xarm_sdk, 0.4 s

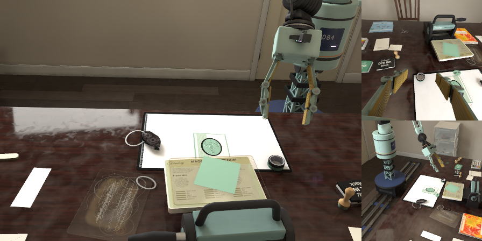R 930 -486 153, 60 -15 -78, -24 -97 0, 100. Base. Camera 1682 -832 644, -82 5 -57, 3 100 4
arm.set_servo_cartesian([929.9, -485.7, 153.1, -179.7, -38.4, -14.3])
arm.set_gripper_position(483)
base.move(0.0, 0.0, 0.0)

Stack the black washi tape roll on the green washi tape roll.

finish()
